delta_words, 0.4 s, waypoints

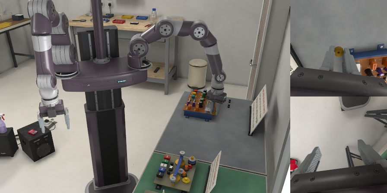R -400 693 1012, 0 100 0, 97 0 26, 94. L 383 831 1352, 0 100 -1, -77 1 64, 23. Base. Camera 938, -1 47 88, 100 1 0

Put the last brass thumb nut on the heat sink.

R away 1 tipaway 0 L left 7 down 2 away 89 tipaway 1 ccw 28 close 23 B500500500
